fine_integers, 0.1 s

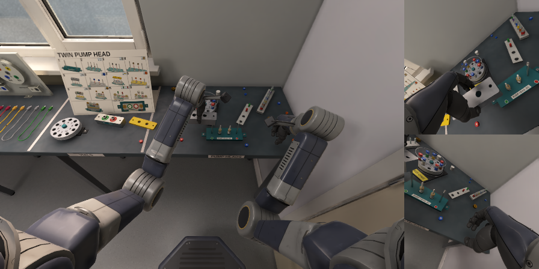R 485 -279 133, 0 0 -100, 99 -14 0, 21, tips 15 29 125, 23 65 126, 6 65 126, -10 40 66, -22 39 60. L 595 9 138, -1 0 -100, -100 7 1, 38, tips 15 -19 124, 24 -73 126, 7 -73 125, -10 -43 56, -22 -42 50. Base. Head 0 52. Camera 110 0 636, 61 0 -79, 0 -100 0
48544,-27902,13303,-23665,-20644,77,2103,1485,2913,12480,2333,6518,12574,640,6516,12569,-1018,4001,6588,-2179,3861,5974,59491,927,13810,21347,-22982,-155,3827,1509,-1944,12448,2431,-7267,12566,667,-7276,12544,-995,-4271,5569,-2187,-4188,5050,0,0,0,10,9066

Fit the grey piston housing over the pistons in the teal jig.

48531,-27923,13303,-23666,-20647,77,2105,1478,2865,12483,2377,6561,12572,638,6564,12568,-1024,3998,6582,-2153,3861,5984,59723,-4228,14432,21687,-22743,-79,2378,1716,-4552,11738,2264,-5834,12251,600,-5925,12114,-1008,-4297,5563,-2115,-4103,5094,22,21,-2,16,9066
